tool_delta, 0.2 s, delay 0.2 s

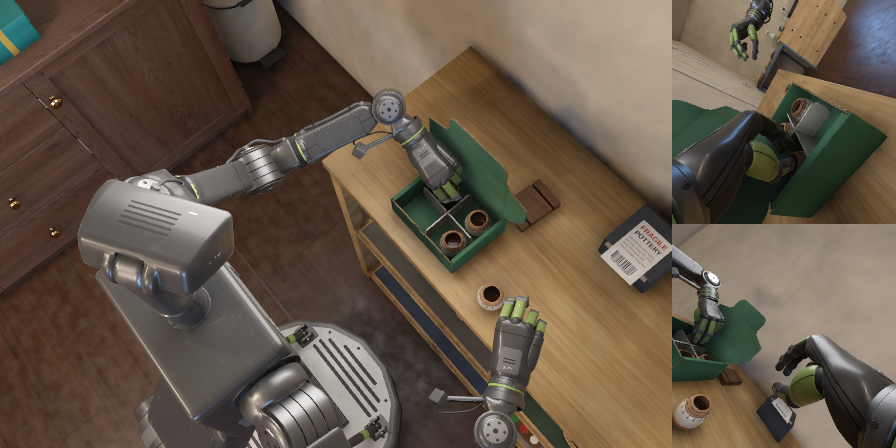R 141 1261 327, 33 63 70, 8 -76 65, 16, tips 15 31 124, 23 63 125, 6 63 125, -10 40 66, -21 39 60. L 39 1395 625, 42 90 -11, -38 28 88, 11, tips 15 -33 124, 25 -59 125, 6 -60 125, -10 -43 57, -22 -41 51. Base. Camera 1450, -13 92 37, 99 14 0

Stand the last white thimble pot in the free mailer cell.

R500500500500500500501t500500500i500500500r500500500l500500500 L489466467501499497505t500502500i499497500m500497500r500501508l501502505 B500500500
